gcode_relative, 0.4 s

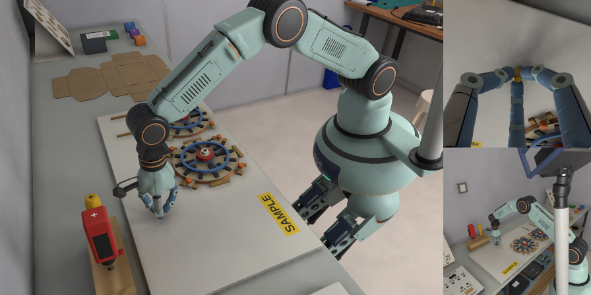R 584 105 38, 0 0 -100, -16 -99 0, 10, tips 0 -12 146, 12 7 146, -11 7 146. Base. Camera 623 717 678, -25 -76 -60, -95 31 0

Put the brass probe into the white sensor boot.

G91 G1 X0.0 Y0.0 Z0.0 A0.0 B0.0 C0.0 S0.0
M100 (thumb) 0.0 3.1 -1.1
M100 (index) -3.1 -1.2 -1.2
M100 (middle) 4.2 -2.4 -1.8
